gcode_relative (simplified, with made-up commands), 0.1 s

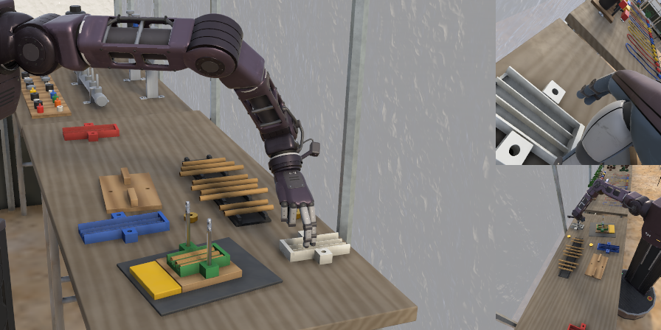R 175 -619 49, 0 0 -100, -83 -56 0, 81, tips 13 -9 104, 20 87 105, 6 89 105, -8 34 56, -18 33 49. Base. Camera -1125 -852 676, 91 24 -35, 26 -97 2

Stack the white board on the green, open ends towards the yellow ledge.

G91 G1 X0.0 Y-0.2 Z-7.5 A0.0 B0.0 C0.0 S73.1
M100 (thumb) 0.1 4.8 0.2
